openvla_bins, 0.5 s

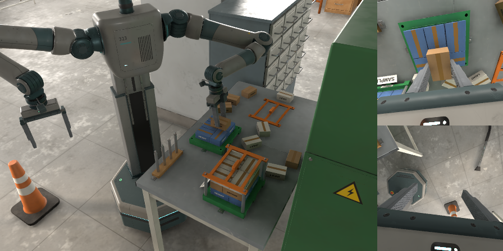R -546 54 1263, 5 79 61, -90 30 -32, 128. L 161 -22 1582, 17 83 53, 55 -53 64, 54. Base. Camera 1070, -4 -79 -61

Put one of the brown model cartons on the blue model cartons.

128 128 128 128 128 128 255 130 141 137 127 128 127 89 128 128 128
